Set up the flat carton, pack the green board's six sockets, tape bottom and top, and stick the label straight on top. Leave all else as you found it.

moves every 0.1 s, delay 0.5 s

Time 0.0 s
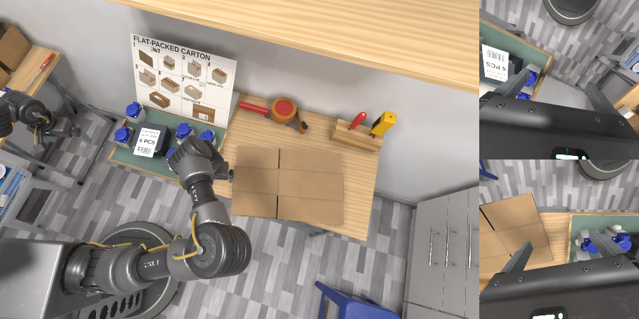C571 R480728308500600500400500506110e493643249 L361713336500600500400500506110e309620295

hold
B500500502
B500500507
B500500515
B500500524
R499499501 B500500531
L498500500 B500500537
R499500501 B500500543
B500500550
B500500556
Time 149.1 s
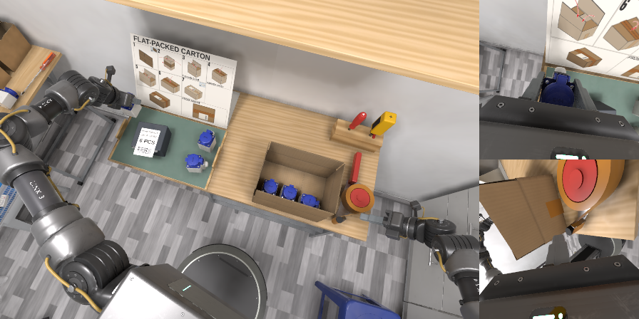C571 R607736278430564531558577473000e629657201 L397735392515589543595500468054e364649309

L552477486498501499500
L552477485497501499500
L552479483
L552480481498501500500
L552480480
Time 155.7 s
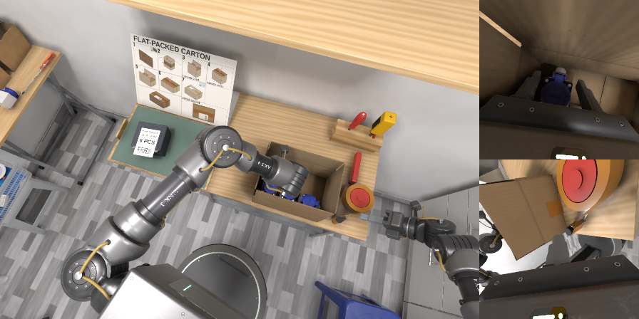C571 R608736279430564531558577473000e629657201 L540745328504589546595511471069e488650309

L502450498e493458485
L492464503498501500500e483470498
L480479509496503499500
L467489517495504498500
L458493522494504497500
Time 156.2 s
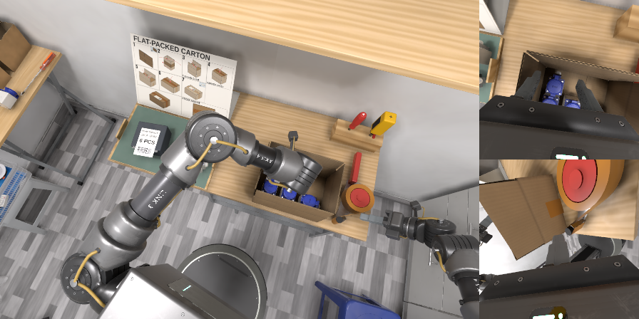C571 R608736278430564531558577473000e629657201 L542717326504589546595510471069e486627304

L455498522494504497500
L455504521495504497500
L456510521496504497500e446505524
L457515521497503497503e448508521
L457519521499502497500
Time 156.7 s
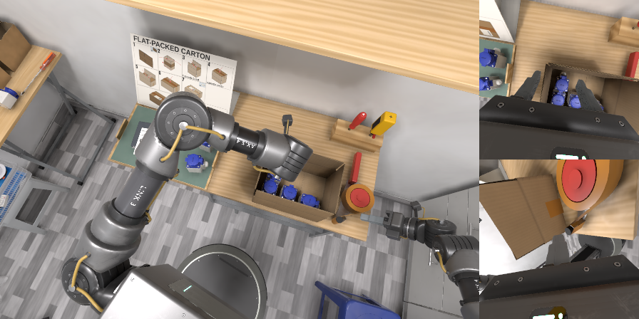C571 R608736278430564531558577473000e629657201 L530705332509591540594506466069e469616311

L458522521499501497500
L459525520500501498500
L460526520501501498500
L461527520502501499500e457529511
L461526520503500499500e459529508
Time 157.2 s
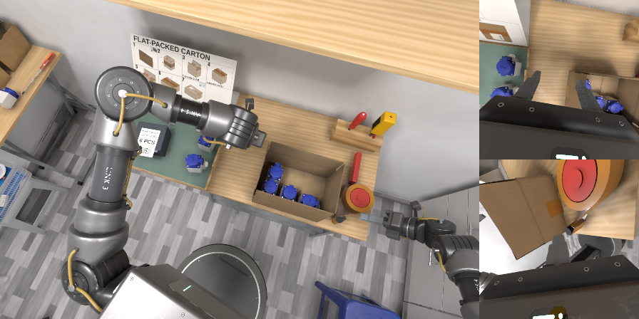C571 R608736278430564531558577473000e629657201 L505712343517593534592498460069e441620323

L460527520504499500500e461527505
L461527520504499500500e464529503
L467523517504499501500e467527501
L475516513e477522500
L487508507502500500500e486510499
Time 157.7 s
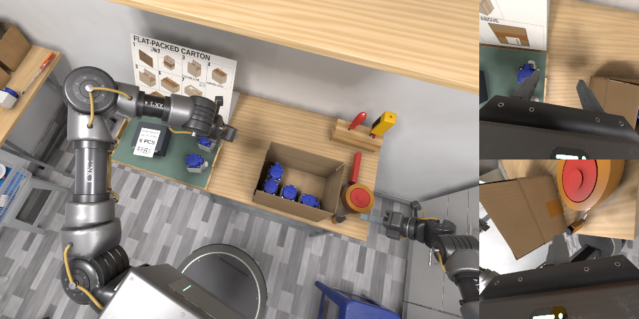C571 R608736278430564531558577473000e629657201 L484725354520591536591497459072e418633329

L496503502e497504500
hold
hold
hold
L501521502500498500500
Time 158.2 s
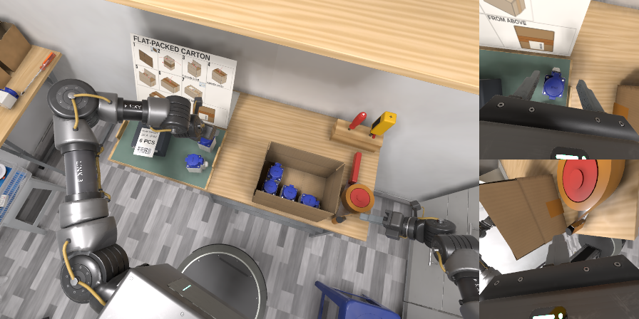C571 R607736279430564531559577473000e629657201 L471734360518589541592499460072e404644329

L502540503500497500500
L501542502
L500530501
L500520500
L500513499
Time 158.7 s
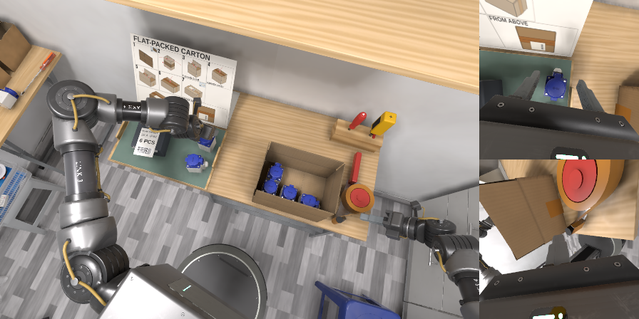C571 R607736278430564531559577473000e629657201 L472740360518589541592500461072e405646330

L500507499
L500503500
hold
L500501500
L500500500500500500460
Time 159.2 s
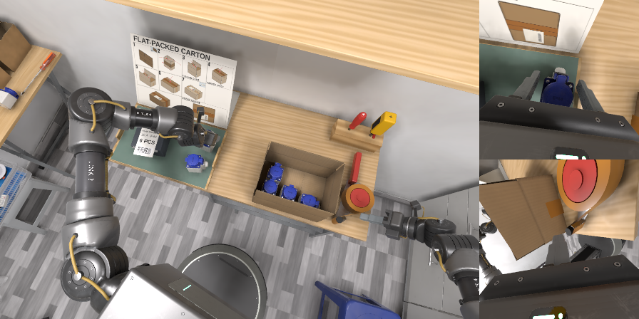C571 R607736278430564531559577473000e629657201 L472752361517589542593500462072e408656331

L500500500500500500460
L500500500500500500460
L500500499500500500460
L500500499500500500490
L500500500500500500490
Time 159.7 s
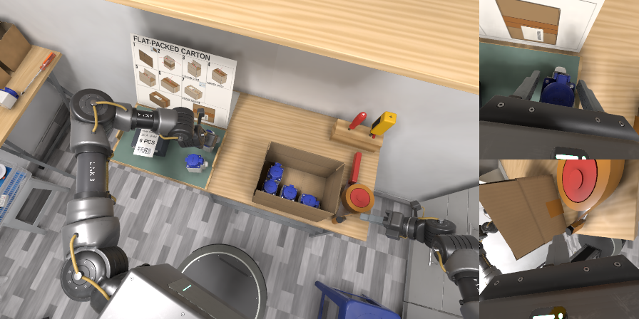C571 R608736278430564531558577473000e629657201 L472753361517589542593500462072e408657331

L500500500500500500490
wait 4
L500486500e500486499
L500471500e497478498
L500458500e496473497
L501456498
L507461494499500500500
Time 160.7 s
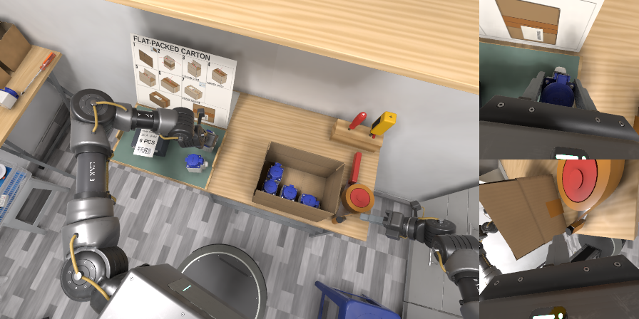C571 R608736278430564531558577473000e629657201 L472753361517589542593500462054e408657331

L514468490499499499500
L523467485498499499500
L529462481498499498500
L532460478497499498500e525471496
L534461477498499498500e529469494
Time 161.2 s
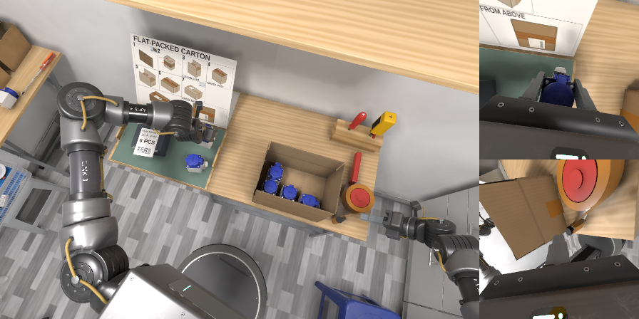C571 R608736278430564531558577473000e629657201 L472736360518589542592500462054e406644330

L536462478498499498500
L537464479498499498500
L539465479498499498500
L541468478498499499500
L542470478499499499500
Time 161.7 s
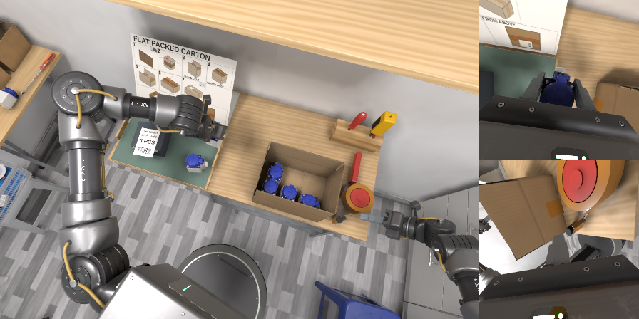C571 R608736278430564531558577473000e629657201 L486718352520590539593495464054e417631328

L545472478499499499500e542477483
L546476479499499499500e544473477
L547480479500498499500e545476475
L548484479e545486476
L550488479500499498500e547494477
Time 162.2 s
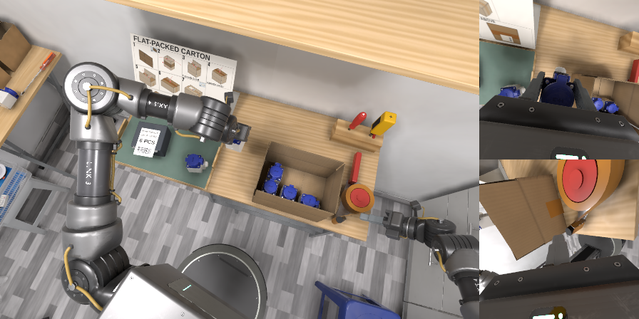C571 R607736278430564531559577473000e629657201 L506700341522591536594491466054e436619323

L552493480501499498500
L551498481501499499500
L551504482501499499500
L552508482501499499500
L550514483502499499500
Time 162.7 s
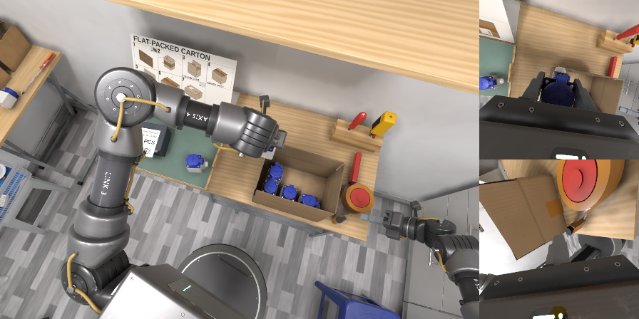C571 R608736278430564531558577473000e629657201 L533689329522591536594490468054e460610312

L548517485502499500500
L539517488502499500500
L528515492502500499500
L515509496
hold
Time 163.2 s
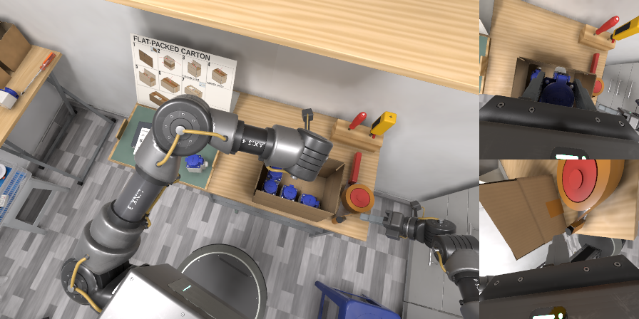C571 R608736278430564531558577473000e629657201 L557691321522590538595489470054e485616298

hold
hold
hold
L500523500
L500547500
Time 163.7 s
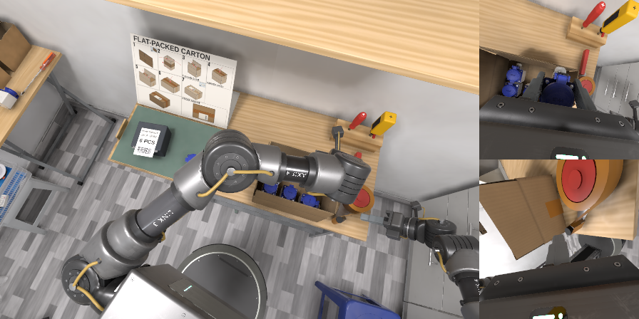C571 R608736278430564531558577473000e629657201 L573698316522589540595490471054e498624289

L500560501e511534506
L501558502
L502558500500500500500
L502557499e507552507
L502557499e504558507
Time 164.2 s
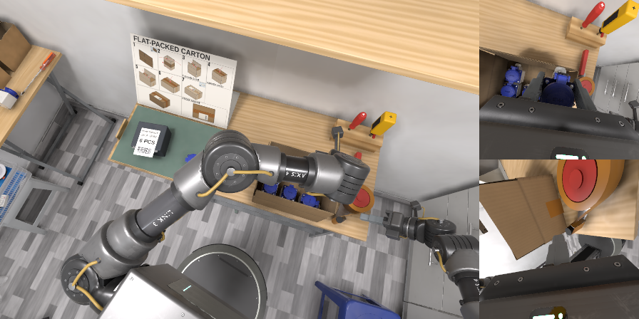C571 R608736278430564531558577473000e629657201 L573707316522589540595489471054e499629291

L501555501e502554504
L502542500e502540498
L503527499e502529496
L503516498
L503511498
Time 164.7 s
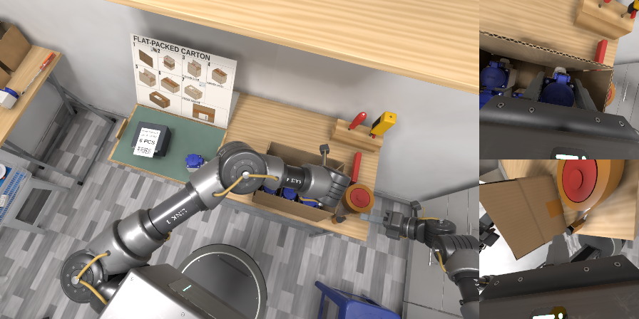C571 R608736278430564531558577473000e629657201 L574735316522589540595490471054e503653294

L502507499
L501504500500500500515
L500502500
hold
hold
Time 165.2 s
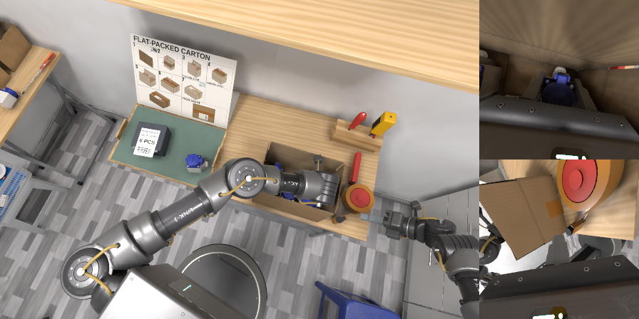C571 R608736278430564531558577473000e629657201 L575752316522589540595490471054e504667292

hold
hold
L499477500
L499453500
L498442501
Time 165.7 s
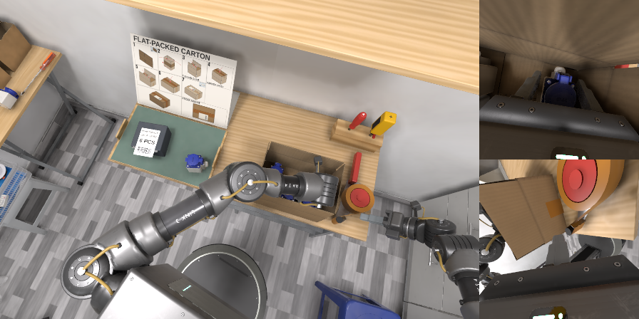C571 R608736278430564531558577473000e629657201 L576754316522589540595490471069e505668291

L495444501
L495446501
L495447501
L495447500
L493449500e491459498
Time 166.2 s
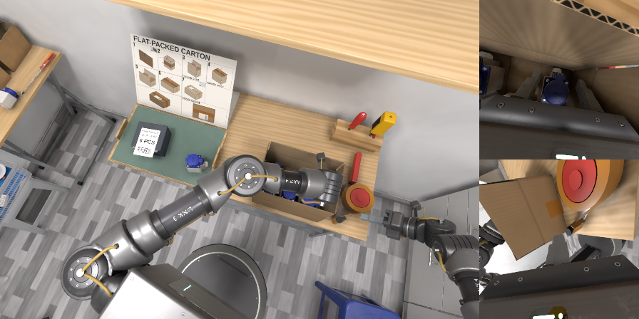C571 R608736278430564531558577473000e629657201 L575736316522589540595490471069e503658294

L484463502500504501500e482463508
L473477505501509501500e470469522
L460485508501514501500e455475536
L451486510501518501500e445478541
L445488509500520501500e437483542
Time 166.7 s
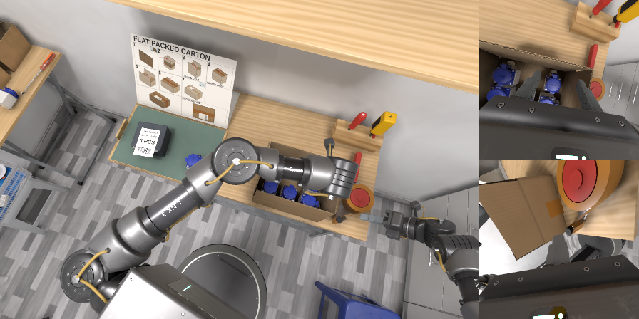C571 R608736278430564531558577473000e629657201 L573712316522589540595489471069e499639295

L444490508501520501500
L444494508501520501500
L446498508501520501500
L445504509501520502500
L444508509501521502503
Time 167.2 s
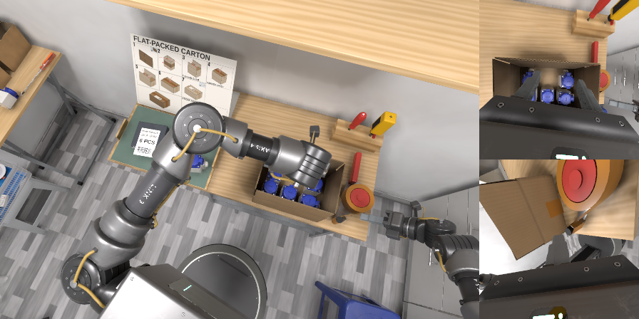C571 R608736279430564531558577473000e629657201 L553702320531588536585492448069e476625312

L444512508500521502500
L444515508500520501500e430517512
L446518508501519501500
L448521507501519501500
L449524507501519501500
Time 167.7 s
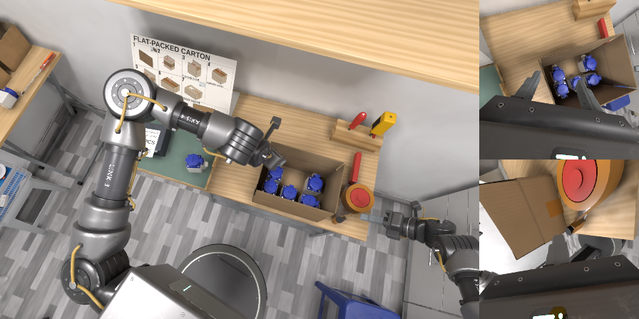C571 R608736278430564531558577473000e629657201 L524702323540588525561495421069e441626326

L450527507501518501500
L451530507501517501500
L453532506501517501500
L454533506501516501500
L456534506501515501500e462519484
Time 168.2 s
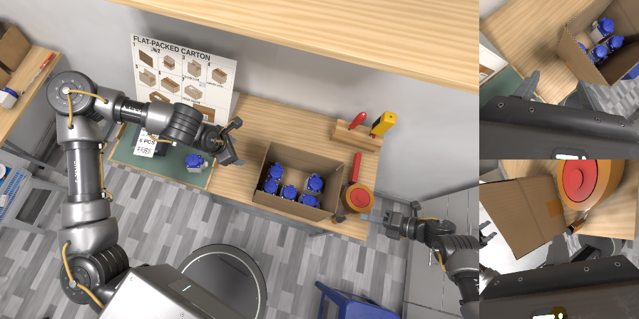C571 R608736278430564531558577473000e629657201 L496711327545588512530498405073e406638328

L463530506501509501500
L472523505
L485512502500501500500
L495505500
hold
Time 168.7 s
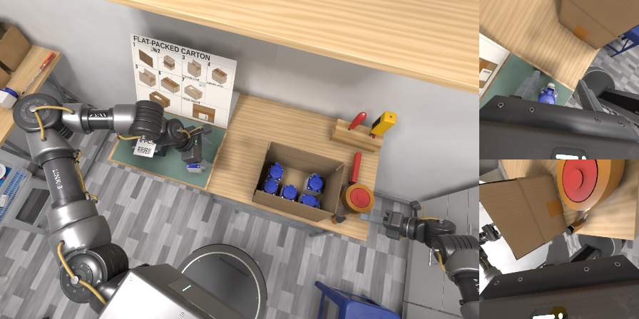C571 R607736278430564531558577473000e629657201 L472728330545589501501500400073e381651321

hold
hold
L500521501500501500500
L501540501
L500542500500501500500
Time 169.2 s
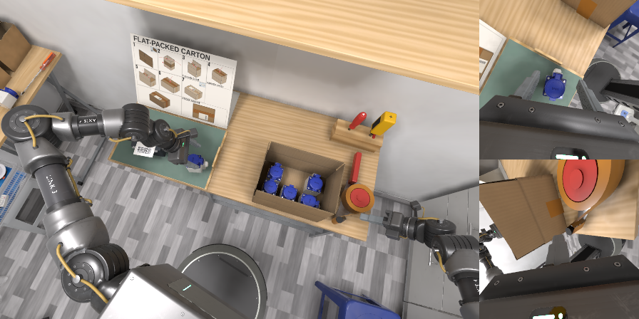C571 R608736278430564531558577473000e629658201 L465734331545589499498500400072e376655318

L500530501500501500500
L500520500
L500513499
L500507499
L500504500
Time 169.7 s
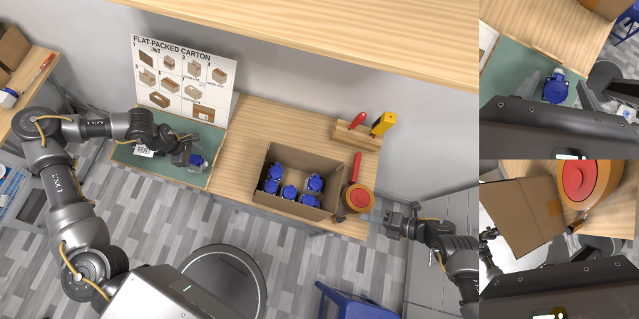C571 R608736279430564531558577473000e629658201 L465748332545589498496500400072e378660320

hold
hold
L500500499500500500460
L499500499500500500460
L499500500500500500460
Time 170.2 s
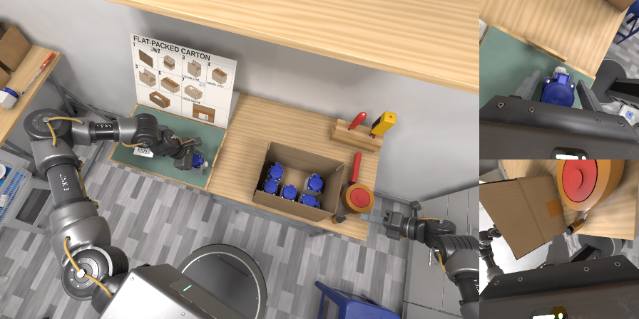C571 R608736278430564531558577473000e629658201 L465753332545589498496500400072e379663321

L500500500500500500460
L500500500500500500490
L500500500500500500490
L500500500500500500490
hold
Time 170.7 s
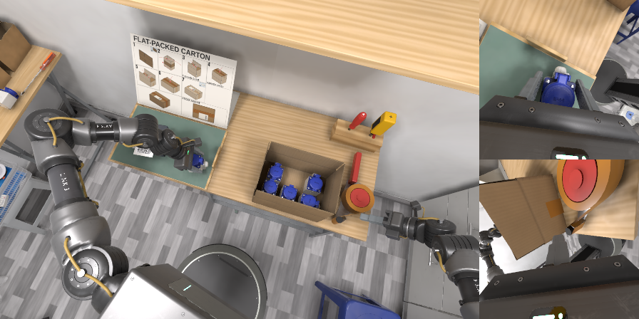C571 R608736278430564531558577473000e629658201 L465753331545589498496500400055e379664321

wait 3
L500485500
L500470500e494484497
L500459500e495479496
L501457498e494480496
L506461493e497482498
L511467487e505483502
L518465480e511481505
L523460475500499500500e517476506
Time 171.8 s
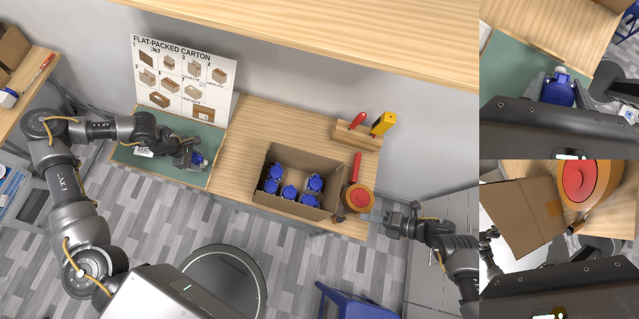C571 R607736279430564531558577473000e629658201 L465743332545589498496500400054e377658320

L527458474500494500500
L530458476500489500500
L532460478500484500500
L534464481500481500500
L536467484500480500500
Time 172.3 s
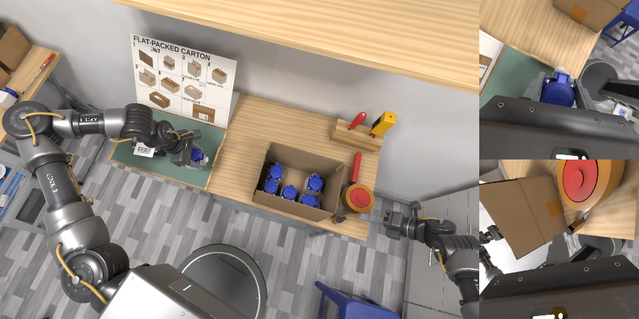C571 R607736279430564531559577473000e629658201 L472724324545589499497500400054e380648320

L537471487499480500500e558457499
L538475489499480500500e559459494
L539478492500480500500e561463490
L541482494501480500500e562469487
L542486497501480500500e561475484
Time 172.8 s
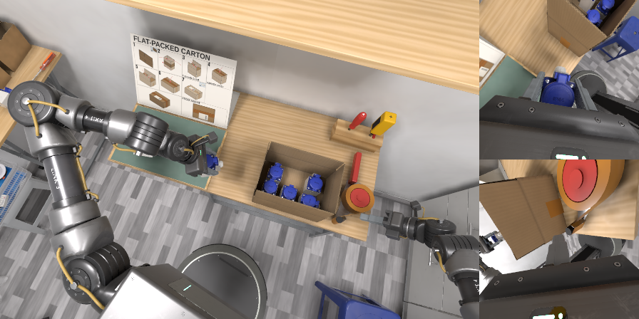C571 R607736278430564531559577473000e629658201 L488704314544589512525501403054e402630325

L543490500500480499500e559482482
L545493502500480499500
L546497505500480500500
L548501507500481500500e558494474
L549505510501481500500e557496470
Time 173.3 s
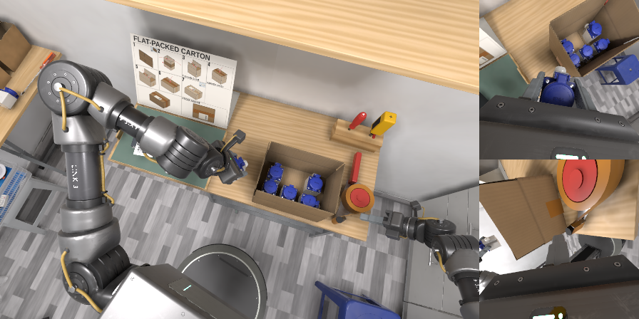C571 R607736278430564531558577473000e629658201 L507694310538589524554500416054e433613320

L550508512501480499500e557505471
L550512514501481499500e556517474
L549514516501482499500e554524474
L541513516500485499500e546523476
L531511512500489500500e534521481
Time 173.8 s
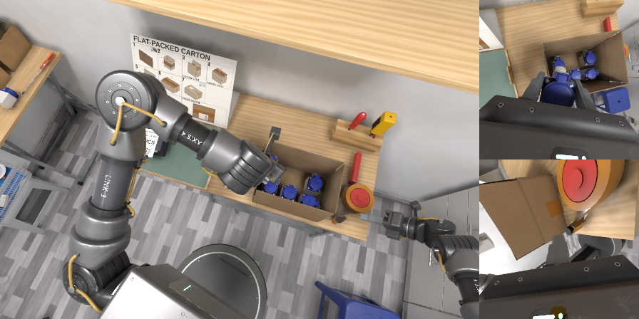C571 R608736278430564531559577473000e629658201 L531692313527590536580500440054e464608308

L515506507e518513490
L504502503501498499500e506505497
hold
hold
hold
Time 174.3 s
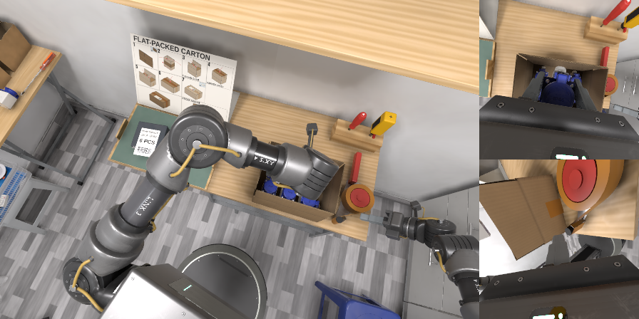C571 R608736278430564531558577473000e629658201 L556699320514589543595500469054e489618295

hold
hold
L500500500
hold
hold
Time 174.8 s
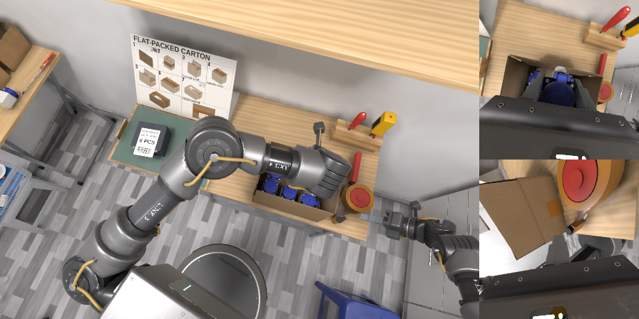C571 R607736278430564531559577473000e629658201 L557700321514589544596500471054e490620295

hold
L500523500
L499546500499500501500
L499560500
L500559502
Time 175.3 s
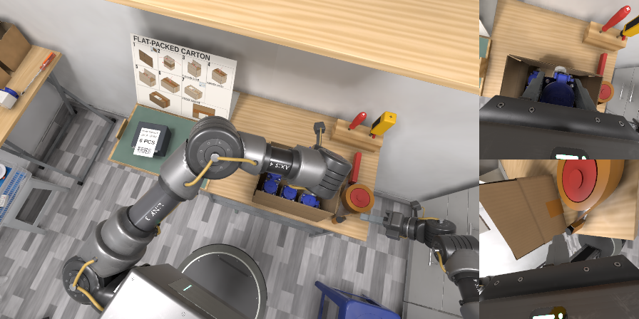C571 R608736278430564531558577473000e629658201 L558700321514589544596500471054e490620295

L501558501
L500557500e507546508
L500558500e505552508
L500555501e502549506
L499543501e503538502
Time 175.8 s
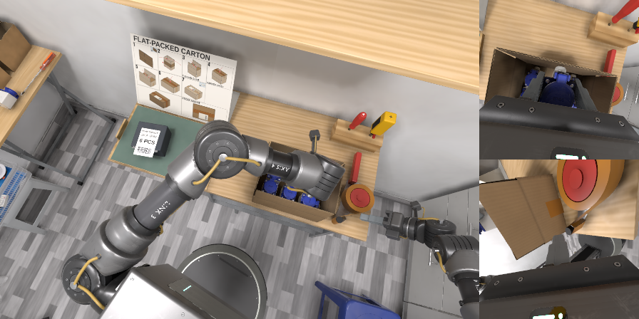C571 R608736278430564531558577473000e629658201 L558718321512590543596501471054e494634298

L500527500e501526501
L500516499e499518502
L499511499e498513502
L499507500e499509501
L499505500500500500510
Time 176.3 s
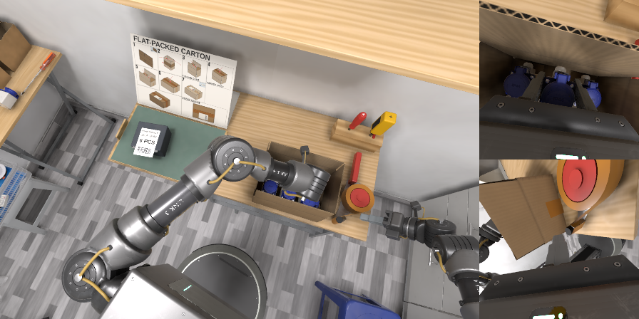C571 R608736278430564531558577473000e629658201 L558748322513590543596500471054e497657301

L500502500500500500509
hold
hold
hold
hold
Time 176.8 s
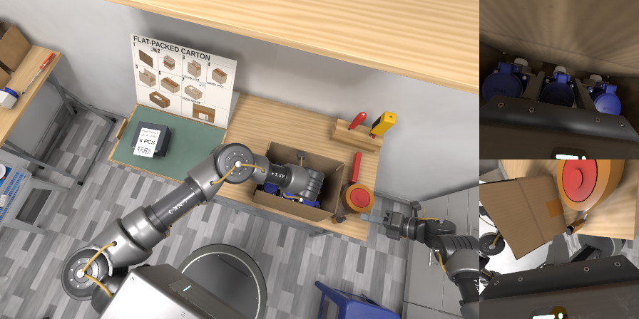C571 R608736278430564531558577473000e629658201 L558755322513589543596500471054e497664301

hold
hold
L499499500
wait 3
L500477499
L500454499
L499442500
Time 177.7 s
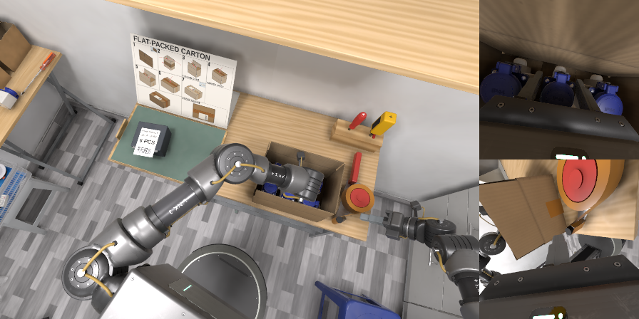C571 R608736278430564531558577473000e629658201 L558755322513589543596500471063e497664302

L499444499
L499446499500500500500e495457497
L500446499e494453493
L500447499e494452489
R499499500 L498449498500500500509e494455487
R497494503500499499500 L493459494e492459488
